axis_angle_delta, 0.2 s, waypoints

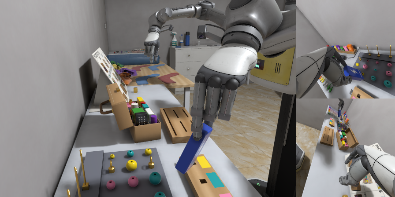R 505 -390 202, -1 0 -100, 50 87 0, 30, tips 13 19 134, 16 83 136, 7 47 80, -11 44 71. L 564 425 195, 18 3 -98, -63 -76 -14, 21, tips 14 -24 134, 16 -75 136, 7 -48 68, -11 -46 60. Base. Camera 698 730 354, -13 -94 -31, -99 15 -3

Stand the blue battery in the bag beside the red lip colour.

right position: 0.0 0.0 0.0; rotation: 0.97 -0.24 -0.02 0.1; gripper: 3.0; thumb: 0.0 0.0 0.0; index: 0.0 0.0 0.0; middle: 0.0 0.0 0.0; ring: 0.0 0.0 0.0
left position: 1.1 -5.7 1.7; rotation: 0.38 0.29 -0.88 8.3; gripper: 0.7; thumb: 0.1 -1.6 -0.3; index: 0.2 1.5 -0.3; middle: 0.0 0.0 0.1; ring: 0.0 0.0 0.1
base: 0.0 0.0 0.0
